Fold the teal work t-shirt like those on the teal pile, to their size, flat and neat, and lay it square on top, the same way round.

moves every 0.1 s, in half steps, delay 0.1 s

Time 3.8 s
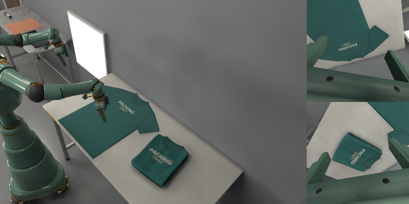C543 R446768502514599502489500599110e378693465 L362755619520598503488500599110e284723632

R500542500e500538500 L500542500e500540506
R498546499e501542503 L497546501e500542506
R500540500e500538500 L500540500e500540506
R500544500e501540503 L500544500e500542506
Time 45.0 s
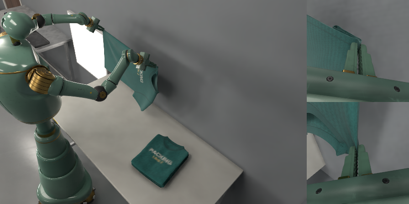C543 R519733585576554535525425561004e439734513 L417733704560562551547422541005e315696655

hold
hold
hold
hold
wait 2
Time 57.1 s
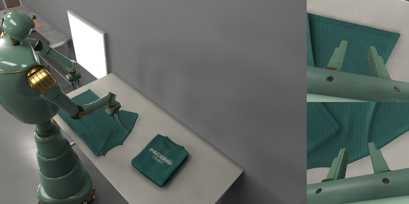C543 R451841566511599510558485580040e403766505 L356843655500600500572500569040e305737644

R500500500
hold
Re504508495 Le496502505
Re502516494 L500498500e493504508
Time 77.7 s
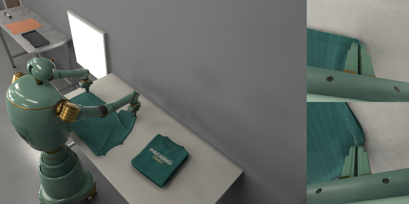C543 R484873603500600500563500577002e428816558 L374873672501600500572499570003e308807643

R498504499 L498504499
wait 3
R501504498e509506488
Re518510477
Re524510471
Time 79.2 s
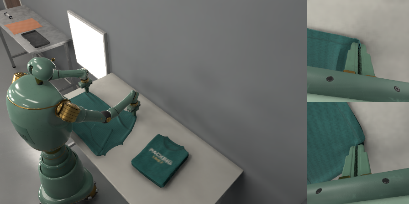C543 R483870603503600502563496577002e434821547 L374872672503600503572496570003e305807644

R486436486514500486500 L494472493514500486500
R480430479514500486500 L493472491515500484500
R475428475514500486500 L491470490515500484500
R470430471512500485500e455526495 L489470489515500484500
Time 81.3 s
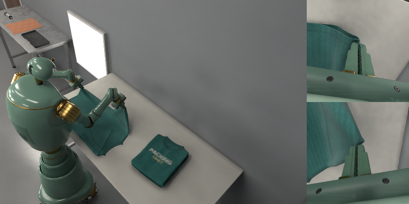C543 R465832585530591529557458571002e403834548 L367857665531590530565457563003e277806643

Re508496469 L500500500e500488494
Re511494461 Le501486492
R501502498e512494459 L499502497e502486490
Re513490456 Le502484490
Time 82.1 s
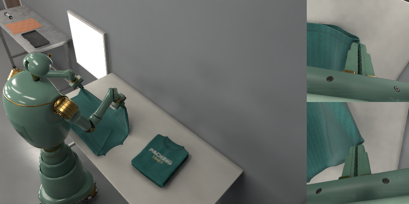C543 R465832585530591529557458571002e408830534 L367857665531590530565457563003e278801640

Re511468451 Le506474485
R501500498e507466454 Le507472483
Re506464457 Le508472484
Re504462461 Le508472484
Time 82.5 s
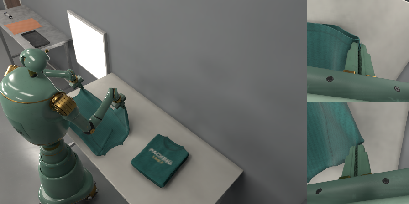C543 R465832585530591529557458571002e410824524 L367857665531590530565457563003e279795637

Re504460463 L498500499e510470485
Re502458467 Le510470485
Re502458468 Le512470485
R500498500501500498500e502458473 L500498500500500500500e512470485
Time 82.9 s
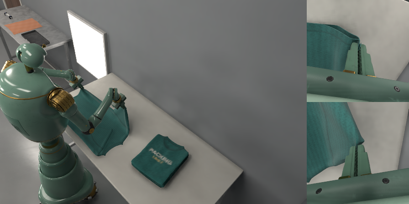C543 R465832585530591529557458571002e411815517 L367857665531590530565457563003e281789634

R500498500e501458475 Le514472486
Re500458478 Le515472484
Re499456480 Le515470484
Re501456481 Le517468485
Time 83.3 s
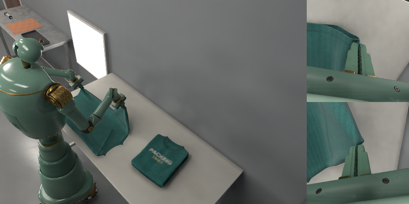C543 R465833585531591529557458571002e411806512 L367857665531590529565457563003e284783631

Re502456484 Le517470485
Re501462487 Le516474487
Re501470492 L498498499e513478490
R500496500e500476494 Le510482491
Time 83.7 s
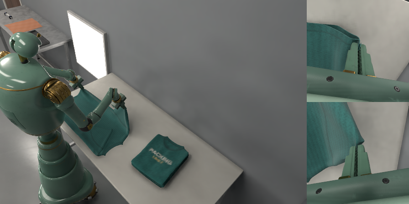C543 R465833585531591529557458571002e411797509 L367857665531590529565457563003e288776627

Re500480496 Le509486493
hold
Re501488496 Le506492496
hold
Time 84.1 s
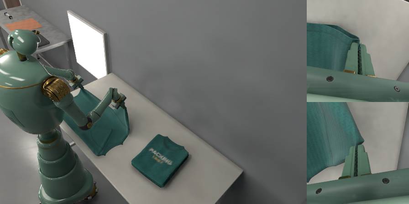C543 R465832585531591529557458571002e411793508 L367857665531590530565457563003e290773626

L500496500
hold
hold
hold
hold
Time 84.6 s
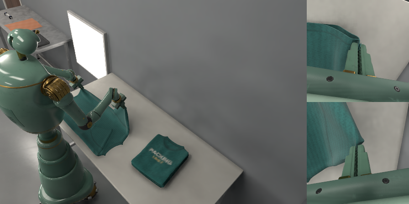C543 R465832585531591529556458571002e412792507 L367857665531590530565457563003e290773626

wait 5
R490488492503500499500 L496494499503500499500
R481480482503500497500 L493488495503500497500
R472476472504500495500 L488486491504500495500
R466476467504500495500 L488488487505500493500
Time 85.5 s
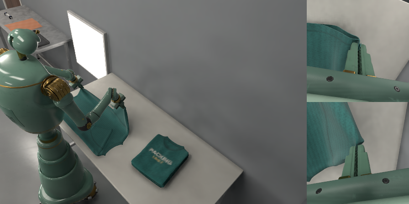C543 R463830583532590530556456570002e410793505 L366856665532590531564456562003e288773626

R460478461504500495500 L486490486505500493500
R454482454504500495500 L483492483506500496500
R449486450504500495500e459502439 L481492482506500496500
R447490449503500497500e461498435 L478494481
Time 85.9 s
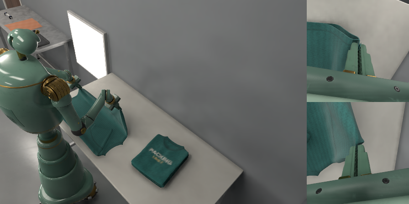C543 R455826575535588533554452569002e402795496 L364854662535587534563451561003e282773625

R446498447e458496436 L479496481
R446506447e456494438 L479500481
R445512448e457490440 L482502480
R445516448497500501500e459486441 L480506479
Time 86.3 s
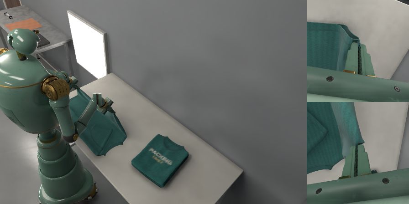C543 R444825564536587535554450568002e393794482 L359853658536586535562450560003e276773623

R448524447497500503500e462484444 L479508481497500503500
R449530450496500505500e465480448 L479510481494500504500
R452536453493500506500e469480453 L481512482493500506500
R452542453493500508500e474480458 L481516482493500508500
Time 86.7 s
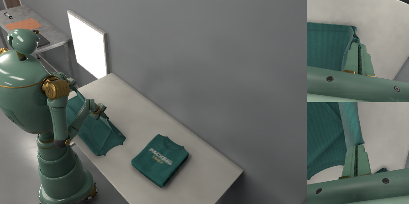C543 R433829554534588533555453569002e385791470 L355855654535588533563452561003e273774623

R455548455492500510500e478482463 L482518485493500508500
R457552457490500509500e481484471 L484518485492500510500
R461554463490500509500 L486520486492500510500
R465556469489500511500 L490520487490500509500
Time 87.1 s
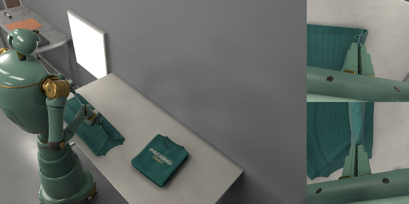C543 R423839545529591528557460572002e380787463 L351858651530591528565459564003e272774622

R472556472489500511500 L489520489489500511500
R475554475492500510500 L491520490489500511500
R478552479492500510500 L492520493490500509500
R483550483492500510500e509504505 L494518493492500510500
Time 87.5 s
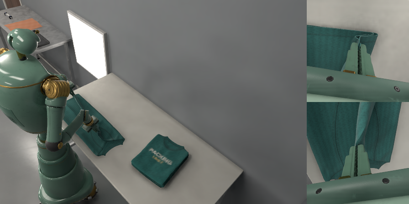C543 R417851539523595522560469574002e378786461 L349863648523595522568468566003e275774623

R486546486490500509500e512506509 L494516493492500510500
R489544489490500509500 L496516494492500510500
R492540493493500508500 L496516499493500508500
R494538493495500507500 L498514499493500506500
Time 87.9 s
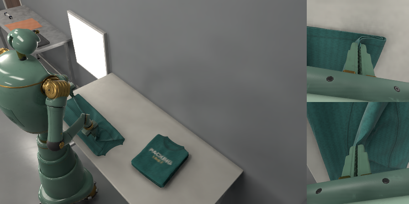C543 R414861536516598515561478576002e380787463 L348866647517597516570477568003e279775623

R495530496495500507500 L499512497493500506500
R497524497496500505500 L499508497496500505500
R499518497497500503500 L498506499496500505500
R498514499497500503500 L498506499
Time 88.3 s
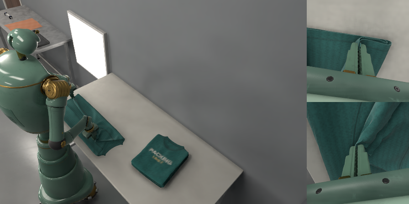C543 R413868535512599512562484576002e381789466 L348869647513598512571482569003e283775623

R498508499
hold
hold
hold
hold
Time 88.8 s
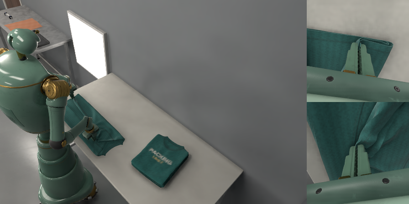C543 R413870534511599510562485577002e381789467 L348870647512599511571484569003e284776622

R501500498
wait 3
R499500497500500500511 L499498497500500500510
R498498495500500500522 L495496496500500500524
R494496493 L492494493
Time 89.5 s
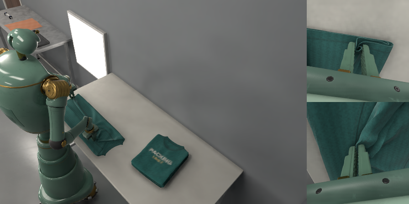C543 R412870534511599510562486577020e381789467 L347870647512599511571484569026e283776622

R494494493500500500503 L490492492500500500506
R492494493 L491488490
R494496493 L490484492
R494498493 L490476492
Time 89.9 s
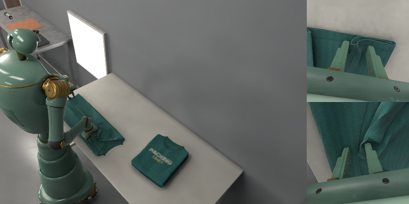C543 R411869533511599510562486577027e380788465 L346868645512599511571484569033e280775623

R495498496 L491472490
L494482493
L499494497
hold
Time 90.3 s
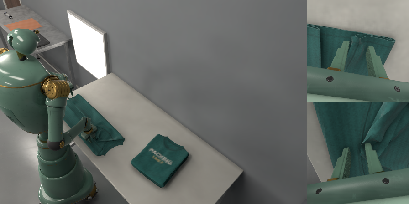C543 R410868532511599510562485577027e379788464 L344864643512599511571484569033e276773624

hold
hold
R493500497500500500494
R484500496500500500489e498496493
R478500496
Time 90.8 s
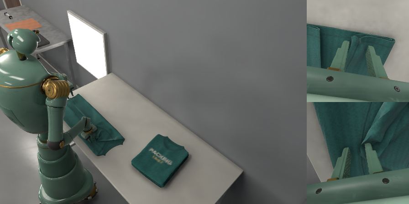C543 R410868532511599510562486577021e379788464 L344864643512599511571484569033e276773624

R477500493500500500497
R475500492
R472498494
R472498494
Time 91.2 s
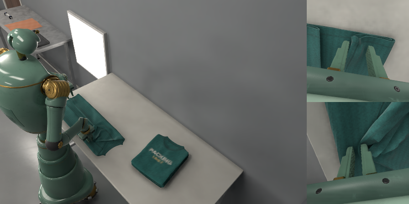C543 R405868531511599510563486577013e377787462 L344864643512599511571484569033e276773624

R472498494
R474496494
R475492492
R479486494
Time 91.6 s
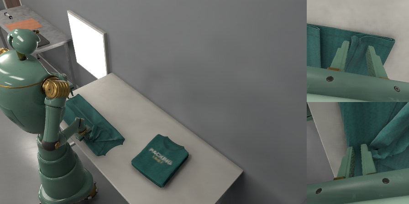C543 R400868529510599510563485577013e373785461 L344864643512599511571484569033e276773624

R484476496
R490466498
R494460498e490490487
R496472499
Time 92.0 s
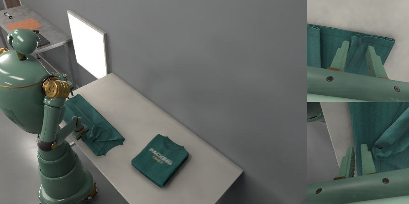C543 R396863529510599510563485577013e369783459 L344864643512599511571484569033e276773624

hold
hold
hold
R507496505500494500504
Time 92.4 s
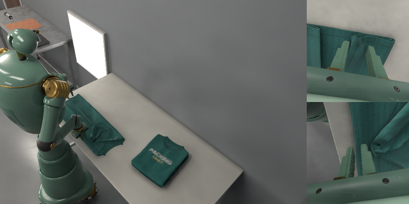C543 R396860528510599510563486577013e369782458 L344864643512599511571484569033e276773624

R513494511497486501511
R521492519496480500500
R523492524496474500506
R526490527495472502500
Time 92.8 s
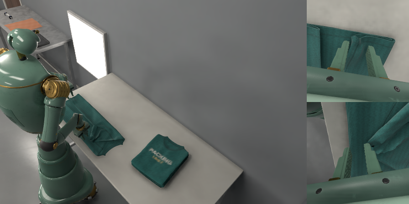C543 R399858531509599509554487583030e372784460 L344864643512599511571484569033e276773624

R528492526495470502507
R528494526495470502500e549518523
R528496526495470502506
R530498527495470502500
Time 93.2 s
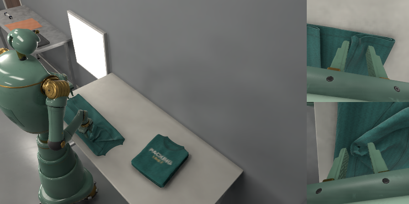C543 R405857537506600507535491593043e380788464 L344864643512599511571484569033e276773624

R531498525495470502506
R531500525495470502500
R532502523495470502505
R534504524495470502500
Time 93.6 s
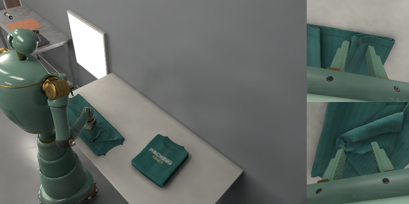C543 R411857542503600505514495599054e389791470 L344864643512599511571484569033e276773624

R534504524497470503503
R532508523497470503500
R531512521496472500500
R531532521496476500500
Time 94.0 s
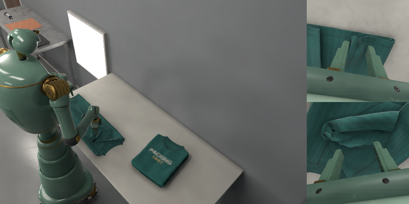C543 R418859547501600502492498600057e398792476 L344864643512599511571484569033e276773624

R527550519497478501500
R517552511497486501500
R505542504
R494524498
